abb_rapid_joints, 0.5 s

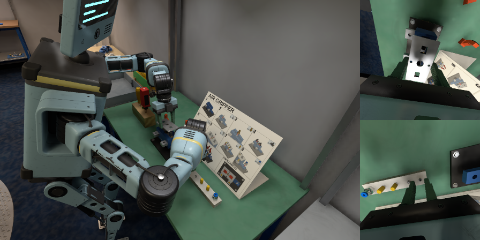R joints 94 60 -82 112 -100 87 -140, 442 -299 909, -1 1 -100, -22 98 1, 23. L joints 109 7 -86 101 86 -83 17, 400 -82 997, 4 -18 -98, 97 22 0, 58. Torso joints 454. Base. Camera 165 -822 1578, 31 75 -58, 93 -36 3
T_ROB_R: MoveAbsJ [93.8,59.9,-82.3,112.4,-99.7,86.8,-140.5], vmax, fine, tool0;
T_ROB_R: g_MoveTo 23.4;
T_ROB_L: MoveAbsJ [108.8,7.1,-86.5,100.8,85.9,-83.3,16.7], vmax, fine, tool0;
T_ROB_L: g_MoveTo 57.9;
Set_torso [454.4];
Set_base [0.0,0.0,0.0];

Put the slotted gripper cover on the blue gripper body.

T_ROB_L: MoveAbsJ [107.4,7.0,-87.8,100.6,84.4,-82.6,16.1], vmax, fine, tool0;
T_ROB_L: g_MoveTo 47.9;
Set_base [-0.1,-0.2,0.0];
